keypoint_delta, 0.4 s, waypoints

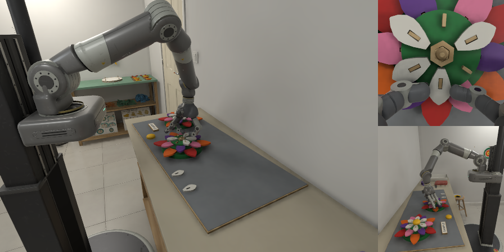R -30 494 1038, -8 99 -7, -86 -4 51, 26, tips 0 -27 158, 30 111 168, 0 22 160, -30 110 168. Base. Camera 563, -1 39 92, 100 3 0

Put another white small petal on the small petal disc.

R500500500504501497496501502t500497500i500501500m500503500r500501500 B500500500
